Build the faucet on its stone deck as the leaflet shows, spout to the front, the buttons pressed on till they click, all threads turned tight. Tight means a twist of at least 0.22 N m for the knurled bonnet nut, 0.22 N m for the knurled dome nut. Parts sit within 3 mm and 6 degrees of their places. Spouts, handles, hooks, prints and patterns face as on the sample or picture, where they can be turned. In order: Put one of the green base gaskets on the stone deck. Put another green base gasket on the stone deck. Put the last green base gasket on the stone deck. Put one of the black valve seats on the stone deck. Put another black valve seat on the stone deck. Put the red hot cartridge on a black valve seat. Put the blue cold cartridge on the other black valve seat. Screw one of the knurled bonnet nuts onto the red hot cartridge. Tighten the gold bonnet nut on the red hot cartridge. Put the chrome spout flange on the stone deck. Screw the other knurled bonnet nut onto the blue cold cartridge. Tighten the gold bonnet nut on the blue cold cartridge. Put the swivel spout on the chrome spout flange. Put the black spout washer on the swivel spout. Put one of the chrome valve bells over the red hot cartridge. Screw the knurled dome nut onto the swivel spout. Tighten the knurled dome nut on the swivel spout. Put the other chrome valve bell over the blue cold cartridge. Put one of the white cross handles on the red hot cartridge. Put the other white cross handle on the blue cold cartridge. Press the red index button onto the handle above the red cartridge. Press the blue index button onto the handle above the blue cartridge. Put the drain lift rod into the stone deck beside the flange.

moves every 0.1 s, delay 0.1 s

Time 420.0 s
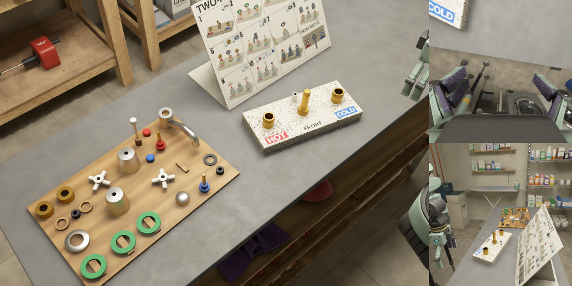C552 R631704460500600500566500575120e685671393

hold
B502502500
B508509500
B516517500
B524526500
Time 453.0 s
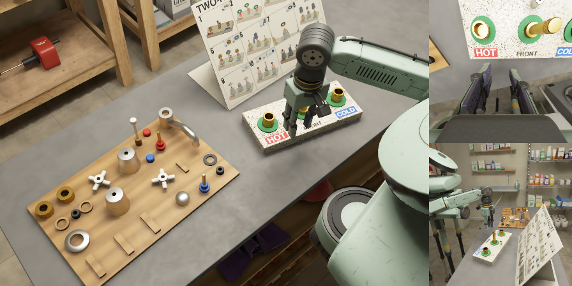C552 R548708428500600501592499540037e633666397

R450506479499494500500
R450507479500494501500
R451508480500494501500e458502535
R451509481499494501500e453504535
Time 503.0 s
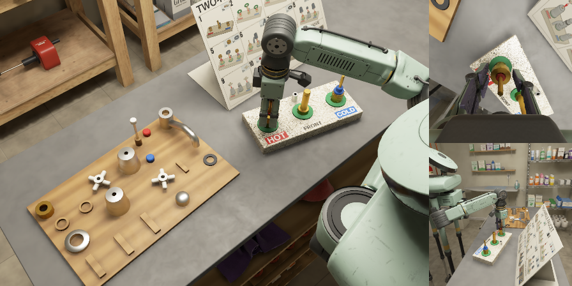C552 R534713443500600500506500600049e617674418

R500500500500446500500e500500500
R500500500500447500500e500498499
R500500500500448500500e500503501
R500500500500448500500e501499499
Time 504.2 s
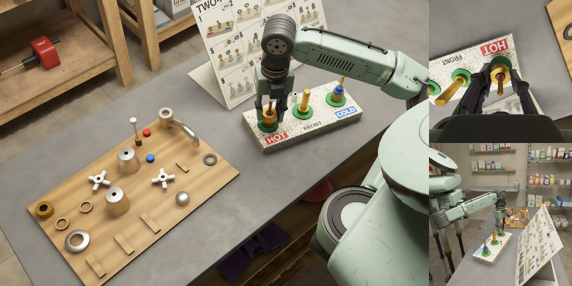C552 R534713443500600500401500489037e617675418

R499500500500523500500e502489494
R499500500500537500500
R499500500500547500500e501478489
R500500500500551500500
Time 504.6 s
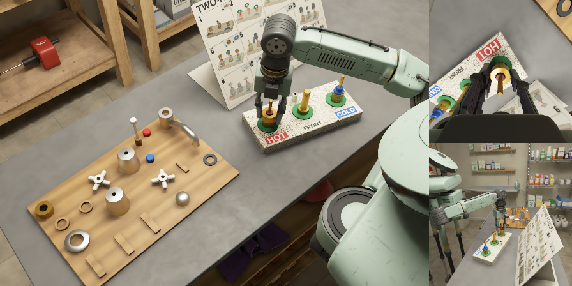C552 R534713443500600500404500528037e618672416

R500500500501552500500e501491495
R500500500501553500500
R500500500500553500500e500500500
R500500500500553500490e500505502
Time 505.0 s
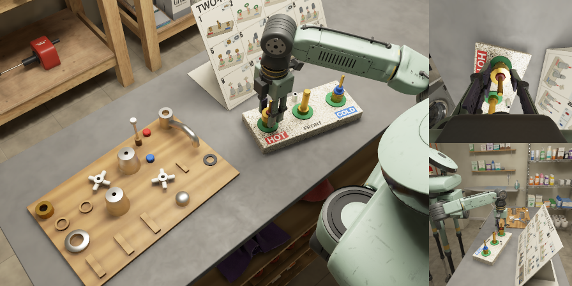C552 R534713443500600500450500587037e618666413

R500500500500552500500e500501500
R500500500500552500500e501499499
R500500500501552500500e500498499
R500500500500553500500e500504502
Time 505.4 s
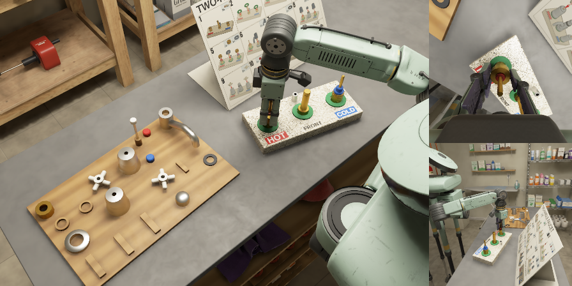C552 R534713443500600500524500597037e618666413

R500500500500552500500
R500500499501552500500e500500500
R500500499500554500500e500500500
R500500499500553500500e499502502
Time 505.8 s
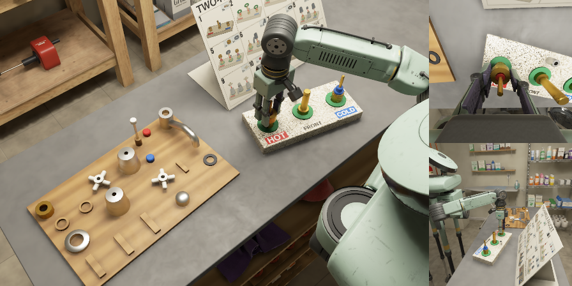C552 R534713443500600500585500553037e618666413

R500500499500552499500e499497499
R499500499500553500500e499500500
R499500499500552500500e499503502
R499500499500551500500e499500501
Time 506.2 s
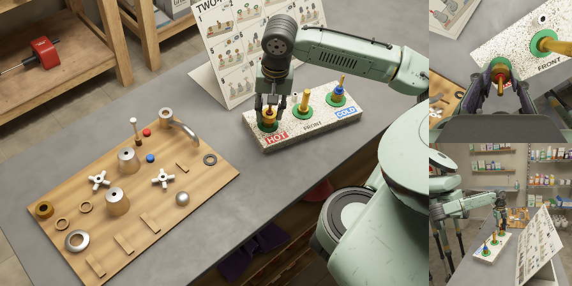C552 R534713443500600500598500479037e618666413

R499500499500551500500e499503503
R499500499500552500500
R499500499500553500500e499500501
R499500499500553500500e499501501
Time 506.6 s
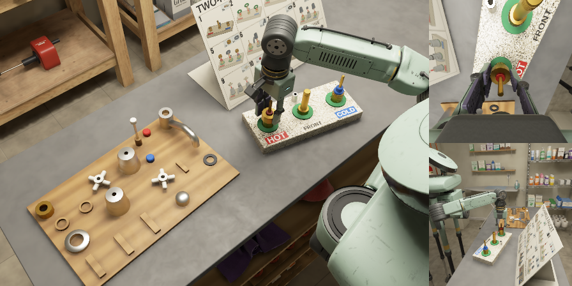C552 R534714443500600500548500412037e618666413

R499500500500548500500
R499500500500531500500
Re500499500
hold
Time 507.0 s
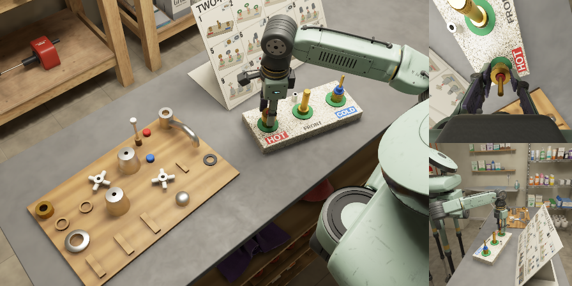C552 R534714443500600500503500400037e618664412

hold
R499500500500492500512
R499500500500482500500
R499500500500467500500
